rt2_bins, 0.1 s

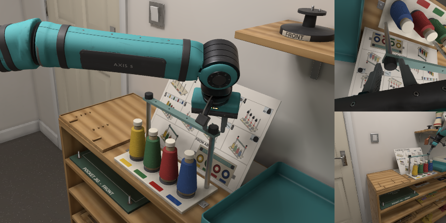R 502 -569 221, 42 13 -90, -31 95 -1, 36. Camera -222 -841 648, 77 44 -46, 52 -86 4

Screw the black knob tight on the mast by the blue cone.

0 128 129 128 128 129 128 218
